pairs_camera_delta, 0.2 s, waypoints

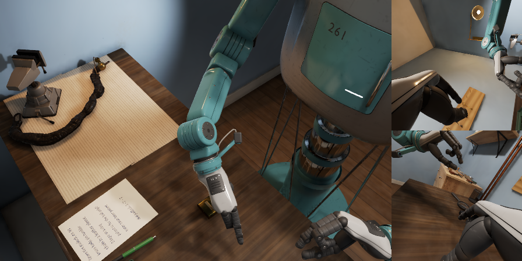R 91 207 782, 32 71 63, 12 63 -77, 72, tips 15 -12 123, 16 105 124, 6 44 74. L 202 216 607, -88 47 12, 47 77 43, 5, tips 15 -32 125, 16 -61 125, 6 -44 74. Camera 808, 0 -64 -77

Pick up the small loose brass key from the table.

R: position x=+0 y=+9 z=+11 rotation rx=+0.2 ry=+0.2 rz=+0.4 grip=-1 thumb thumb_x=+0 thumb_y=+0 thumb_z=+0 index index_x=+0 index_y=+0 index_z=+0 middle middle_x=+0 middle_y=+0 middle_z=+0 | L: position x=+0 y=+9 z=+11 rotation rx=+0.0 ry=-0.1 rz=-0.6 grip=+1 thumb thumb_x=+1 thumb_y=+0 thumb_z=+0 index index_x=+0 index_y=+0 index_z=+0 middle middle_x=+0 middle_y=+0 middle_z=+0
